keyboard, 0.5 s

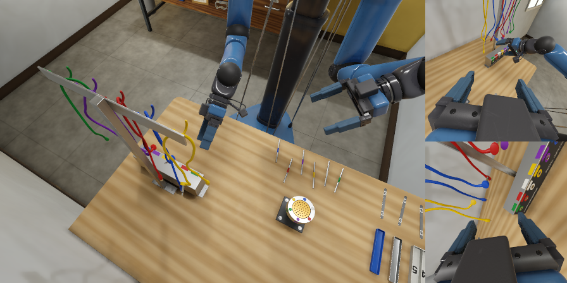R -48 589 329, -38 59 -71, -17 71 68, 94. L 269 437 322, -86 50 -8, -9 0 100, 94. Base. Camera 831, -3 87 49, 100 3 0

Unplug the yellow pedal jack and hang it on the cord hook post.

R> d35 r3 w68 i6 q8 j7
